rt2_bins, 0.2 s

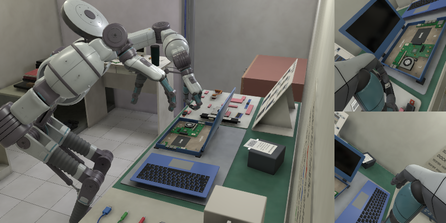R 560 -536 311, 1 0 -100, 97 -25 1, 119, tips 21 -14 152, 30 130 154, 6 130 155. L 687 -4 64, 1 7 -100, -65 75 5, 20, tips 24 -30 133, 25 -86 135, 9 -55 79. Base. Camera 718 -1581 754, -9 91 -41, 100 10 -1

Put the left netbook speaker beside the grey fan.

0 128 128 128 128 128 128 0 128 128 128 128 128 128 128 128 128 115 103 127 130 132 65 243 128 128 128 128 128 128 128 128 128 128 128 128
